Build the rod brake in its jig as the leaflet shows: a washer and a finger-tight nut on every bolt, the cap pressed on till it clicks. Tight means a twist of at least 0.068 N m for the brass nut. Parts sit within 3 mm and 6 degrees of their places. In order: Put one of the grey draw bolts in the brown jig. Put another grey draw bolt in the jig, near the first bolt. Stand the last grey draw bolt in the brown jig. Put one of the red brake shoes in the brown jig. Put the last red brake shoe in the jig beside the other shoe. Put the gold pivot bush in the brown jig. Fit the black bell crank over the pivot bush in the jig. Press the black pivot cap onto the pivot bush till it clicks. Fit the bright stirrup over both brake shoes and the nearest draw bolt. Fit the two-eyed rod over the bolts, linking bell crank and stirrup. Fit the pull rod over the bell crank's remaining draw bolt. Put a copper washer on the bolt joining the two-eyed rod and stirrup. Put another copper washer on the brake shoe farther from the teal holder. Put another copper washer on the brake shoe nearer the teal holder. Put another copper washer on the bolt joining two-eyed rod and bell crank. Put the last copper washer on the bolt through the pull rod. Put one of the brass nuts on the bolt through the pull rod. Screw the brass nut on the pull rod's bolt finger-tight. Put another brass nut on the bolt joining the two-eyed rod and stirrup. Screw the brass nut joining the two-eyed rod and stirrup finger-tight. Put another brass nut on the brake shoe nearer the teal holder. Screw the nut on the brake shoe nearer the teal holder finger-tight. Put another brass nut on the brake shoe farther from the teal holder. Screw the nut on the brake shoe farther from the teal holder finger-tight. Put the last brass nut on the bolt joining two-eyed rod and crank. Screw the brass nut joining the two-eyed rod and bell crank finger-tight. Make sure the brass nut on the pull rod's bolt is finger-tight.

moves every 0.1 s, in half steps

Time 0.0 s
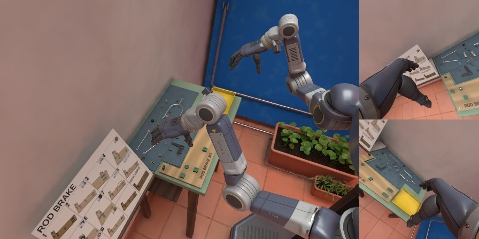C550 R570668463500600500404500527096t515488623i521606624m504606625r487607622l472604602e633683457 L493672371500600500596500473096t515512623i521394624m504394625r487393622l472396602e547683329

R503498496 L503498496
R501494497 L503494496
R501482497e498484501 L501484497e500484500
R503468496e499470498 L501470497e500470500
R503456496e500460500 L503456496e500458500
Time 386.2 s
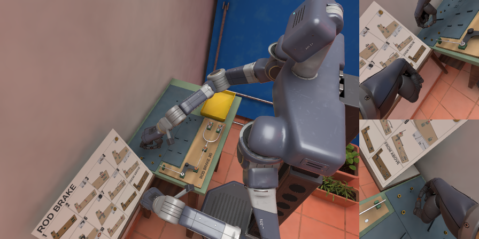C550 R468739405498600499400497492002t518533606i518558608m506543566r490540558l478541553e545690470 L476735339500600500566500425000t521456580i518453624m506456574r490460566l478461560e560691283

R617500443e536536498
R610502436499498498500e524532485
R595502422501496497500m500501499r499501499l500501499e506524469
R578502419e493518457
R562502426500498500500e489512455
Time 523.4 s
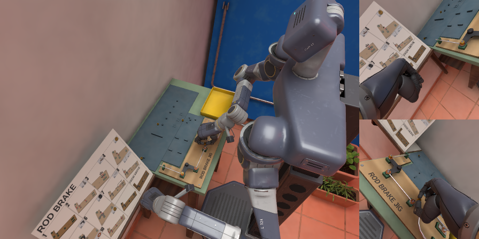C550 R527741414496600500400497507000t518535606i519556608m507545563r490542556l478542551e581698488 L476736339500600500566500425000t521456580i518453624m506456574r490460566l478461560e560691283

R503502497502502499500
R506504493502504499500
R505504491501506502500
R505504491501506502500
R505506496
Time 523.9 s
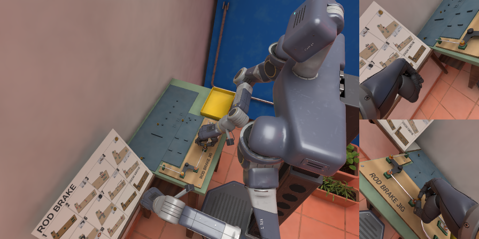C550 R528742413496600501401496510000t518535606i519556608m507545563r490542556l478542551e580701484 L476736339500600500566500425000t521456580i518453624m506456574r490460566l478461560e560691283

R503506501
R501506502
R501506502
R502506499
R502506499
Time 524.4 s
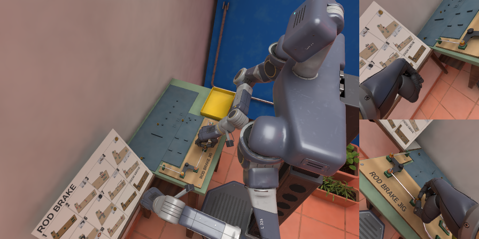C550 R528744413496600501401496511000t518535606i519556608m507545563r490542556l478542551e580701484 L476736339500600500566500425000t521456580i518453624m506456574r490460566l478461560e560691283

R503506501
R503506501
hold
hold
Ri501496498m500500501r500500501
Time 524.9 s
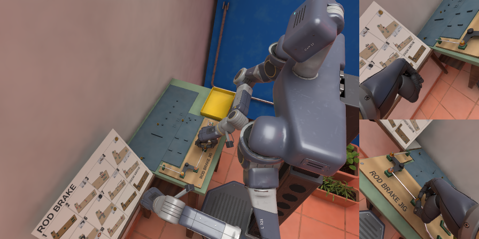C550 R528745412496600501401496511000t518535606i519556608m507545563r490542556l478542551e580701484 L476736339500600500566500425000t521456580i518453624m506456574r490460566l478461560e560691283

Rt500500499i500502499m500500502l500500501
Rt500498500i500505500m500500503r500499502l500499502
Rt498498500i502504500r500499502
Rt494499500i505501500m500500502r500499502l501499502
Rt492501500i508498500m500500502r500500502l501500502
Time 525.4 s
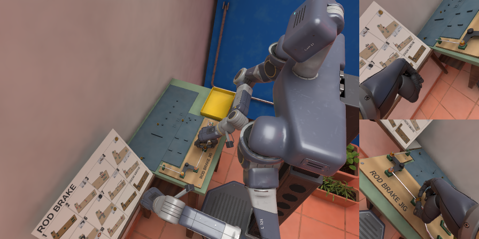C550 R528745412496600501401496511004t516533606i521560608m507545566r490541559l478541553e580701484 L476736339500600500566500425000t521456580i518453624m506456574r490460566l478461560e560691283

Rt492502500i507497500r500500502
Rt496503500i503496500m500500502
Rt501505499i499494499r500500501l500500501
Rt505507499i496493498r500500501
Rt506505499i496494498
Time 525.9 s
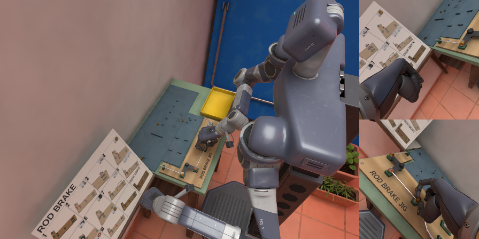C550 R528745412496600501401496511000t510537606i526553607m507544568r490541561l479541555e580701484 L476736339500600500566500425000t521456580i518453624m506456574r490460566l478461560e560691283

Rm500500501l500500501
Ri497496498
Rt504503499i496496498r500500501
Rt505503498i496497498
Rt506503498
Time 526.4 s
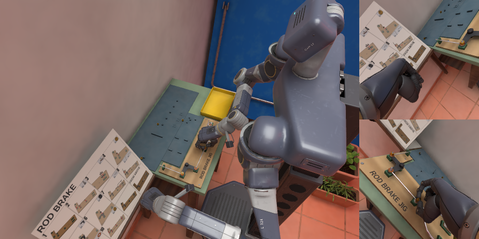C550 R528745412496600501401496511000t513536607i523554608m507544569r490541562l478541556e580701484 L476736339500600500566500425000t521456580i518453624m506456574r490460566l478461560e560691283

Rt506504497i497496497
Rt506505497
hold
Rt502500500i499500500
Rt502499500i500503500
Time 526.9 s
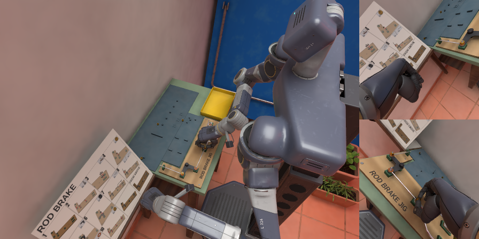C550 R528745412496600501401496511000t519535606i519555608m507544569r490541562l478541556e580701484 L476736339500600500566500425000t521456580i518453624m506456574r490460566l478461560e560691283

Rt502498499i500505500
Rt500498499
Rt495499500i503502500
Rt491500500i507499500
Rt490502500i509497500
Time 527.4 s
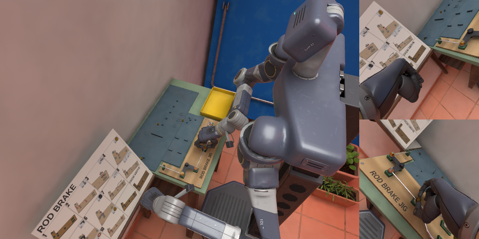C550 R528745412496600501401496511005t515533606i522560608m507544569r490541562l478541556e580701484 L476736339500600500566500425000t521456580i518453624m506456574r490460566l478461560e560691283

Rt493503500i506496500
Rt498504500i501495499
Rt503506499i497493498
Rt505507499i496493498
Rt505504499
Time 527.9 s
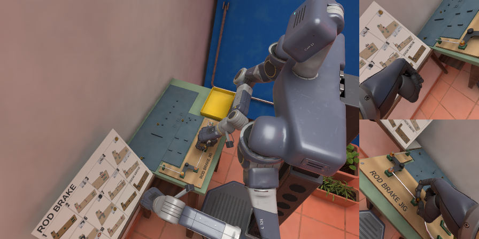C550 R528745412496600501401496511000t511537606i526553607m507544569r490541562l478541556e580701484 L476736339500600500566500425000t521456580i518453624m506456574r490460566l478461560e560691283

Ri497496498
Rt504503498
Rt505503498i496497497
Rt506503498i496497497
Ri496497498
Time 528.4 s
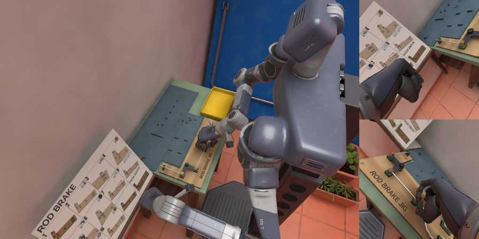C550 R528745412496600501401496511000t514536606i523554608m507544569r490541562l478541556e580701484 L476736339500600500566500425000t521456580i518453624m506456574r490460566l478461560e560691283

Rt506504498i497496498
hold
Rt504505497
Rt502499499i499502499
Rt502498499i499505499
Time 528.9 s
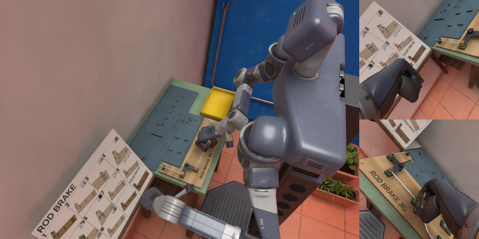C550 R528745412496600501401496511000t519535606i519556608m507544569r490541562l478541556e580701484 L476736339500600500566500425000t521456580i518453624m506456574r490460566l478461560e560691283

hold
Rt498499500i502503500
Rt493500500i506500500
Rt489501500i509497500
Rt490502500
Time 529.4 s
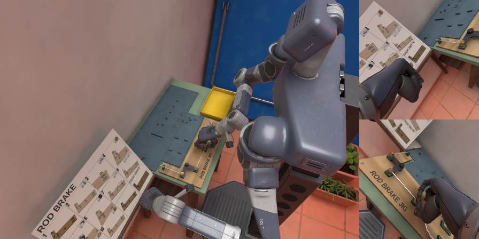C550 R528745412496600501401496511004t516533606i522560608m507544569r490541562l478541556e580701484 L476736339500600500566500425000t521456580i518453624m506456574r490460566l478461560e560691283

Rt495503500i502496500
Rt501505499i498494499
Rt505507499i496493498
Rt506505499
hold
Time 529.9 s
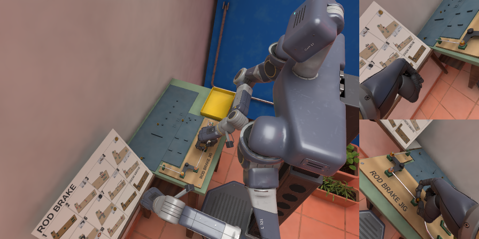C550 R528745412496600501401496511000t510537606i526554607m507544569r490541562l478541556e580701484 L476736339500600500566500425000t521456580i518453624m506456574r490460566l478461560e560691283

Ri497496498
Rt504503498
Rt505503498i496496497
Rt506503498i496496497
Rt506504498i496496497
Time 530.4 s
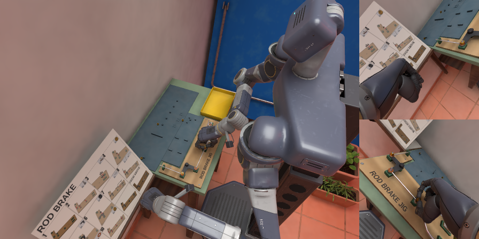C550 R528745412496600501401496511000t515536606i522555608m507544569r490541562l478541556e580701484 L476736339500600500566500425000t521456580i518453624m506456574r490460566l478461560e560691283

hold
Rt504505498
Rt502499500i499500500
Rt502498499i499503500
Rt502497499i499505500
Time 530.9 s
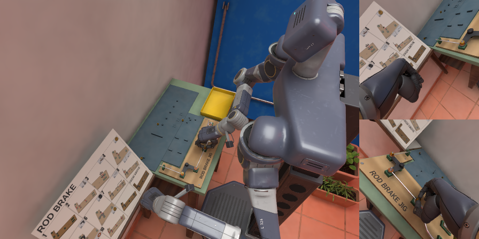C550 R528745412496600501401496511002t519534606i518557608m507545569r490541562l478541556e580701484 L476736339500600500566500425000t521456580i518453624m506456574r490460566l478461560e560691283

Rt499498499i500504499
Rt495499500i505502500
Rt490501501i508498500
Rt490503500i509496500
Ri504495500
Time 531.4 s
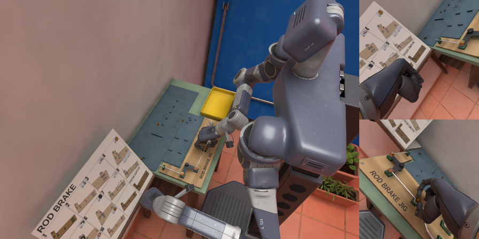C550 R528745412496600501401496511003t511533606i526558608m507544569r490541562l478541556e580701484 L476736339500600500566500425000t521456580i518453624m506456574r490460566l478461560e560691283

Rt499505499i500495499
Rt504506499i497493498
Rt505507499i496493498
Rt505504499i497496498
hold
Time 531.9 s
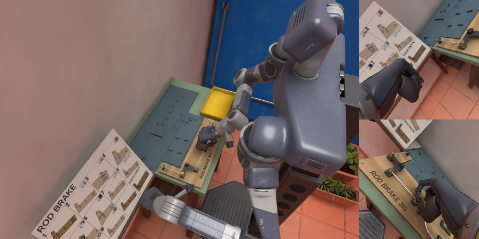C550 R528745412496600501401496511000t511538606i525553608m507544569r490541562l478541556e580701484 L476736339500600500566500425000t521456580i518453624m506456574r490460566l478461560e560691283

Rt505503498i497497497
Rt505503498i496497497
Rt506503498
Rt506503498i496496497
Ri497496498
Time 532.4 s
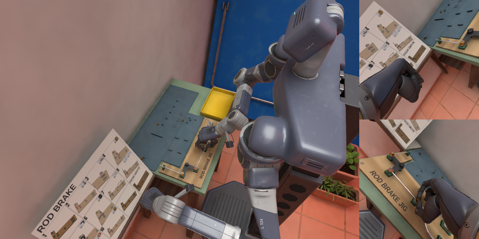C550 R528745412496600501401496511000t516535606i521555608m507544569r490541562l478541556e580701484 L476736339500600500566500425000t521456580i518453624m506456574r490460566l478461560e560691283

Rt505505498
hold
Rt502499500i500502500
Rt502498499i500505499
Rt501497499
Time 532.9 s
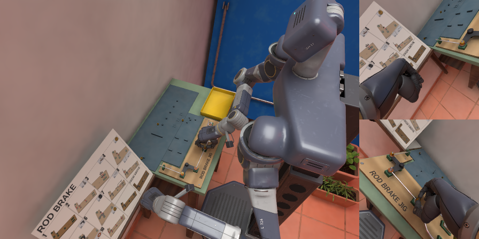C550 R528745412496600501401496511002t520534606i519557608m507545569r490541562l478541556e580701484 L476736339500600500566500425000t521456580i518453624m506456574r490460566l478461560e560691283

Rt497499500i503503500
Rt492500500i507500500
Rt489502500i509497500
R503500501t491503500i506496500
Rt496504500i501495500
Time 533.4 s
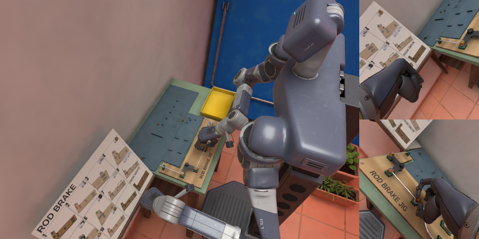C550 R528745412496600501401496511002t510534606i527558608m507544569r490541562l478541556e580701484 L476736339500600500566500425000t521456580i518453624m506456574r490460566l478461560e560691283

Rt502506500i497493499
Rt505507499i496493498
Rt506504499
Ri497496498
hold
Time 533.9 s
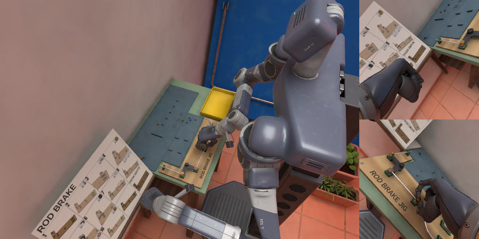C550 R528745412496600501401496511000t512538606i525553608m507544569r490541562l478541556e580701484 L476736339500600500566500425000t521456580i518453624m506456574r490460566l478461560e560691283

Rt505503498i497497497
Ri496497497
Rt506503497
Rt506504497i497496497
Ri498496498
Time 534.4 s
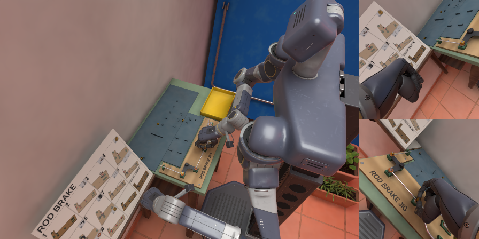C550 R528745412496600501401496511000t516535606i521555608m507544569r490541562l478541556e580701484 L476736339500600500566500425000t521456580i518453624m506456574r490460566l478461560e560691283

Rt504505498
Rt502499500i499501500
Rt502498500i499504500
Rt502498499i500505499
Rt499498499i501503499
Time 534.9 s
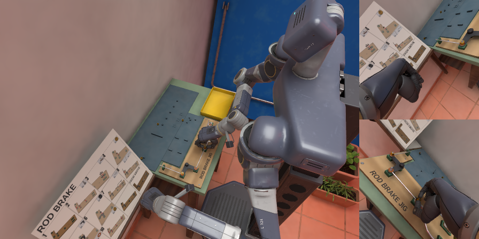C550 R528745412496600501401496511003t520533606i518559608m507545569r490541562l478541556e580701484 L476736339500600500566500425000t521456580i518453624m506456574r490460566l478461560e560691283

Rt494500500i505501500
Rt490501500i509498500
Rt490502500i508497500
Rt495503500i504495500
Rt500505500i499494499
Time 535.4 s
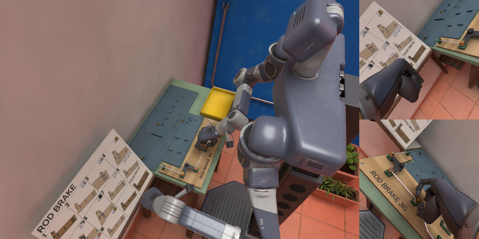C550 R528745412496600501401496511002t509534606i528557608m507544569r490541562l478541556e580701484 L476736339500600500566500425000t521456580i518453624m506456574r490460566l478461560e560691283

Rt504507499i496493498
Rt505505499i496494498
hold
Rt505503499i497496498
Rt505503498
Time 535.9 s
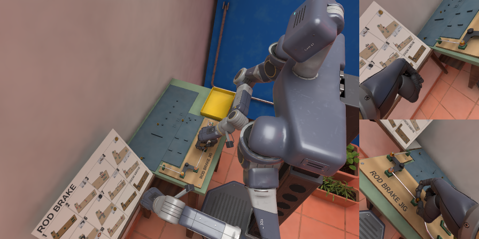C550 R528745412496600501401496511000t512537606i525554608m507544569r490541562l478541556e580701484 L476736339500600500566500425000t521456580i518453624m506456574r490460566l478461560e560691283

Rt505503498i496496497
Rt505504497i496496497
Rt505504497i496496497
Rt505505497
hold
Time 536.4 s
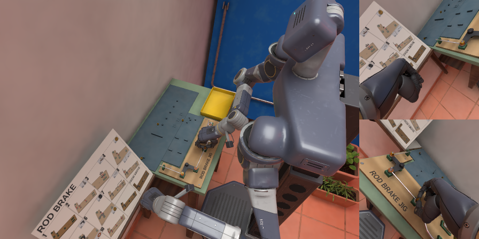C550 R528745412496600501401496511000t517535606i520556608m507544569r490541562l478541556e580701484 L476736339500600500566500425000t521456580i518453624m506456574r490460566l478461560e560691283

Rt502500500i499500500
Rt502499500i499502500
Rt502498500i499505500
Rt500498499
Rt496499499i504502499
